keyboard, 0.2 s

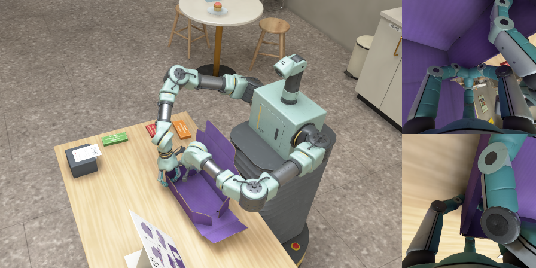R -79 1298 1144, 13 99 -5, 25 -8 -97, 18, tips 0 -17 150, 3 4 143, -24 18 146. L 3 1248 1201, -8 81 58, -98 5 -20, 0, tips 0 6 131, 5 -3 131, -5 -3 132. Base. Camera 2127, 3 67 74, 100 -4 0

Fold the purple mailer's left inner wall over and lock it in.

R> x15 L> z20
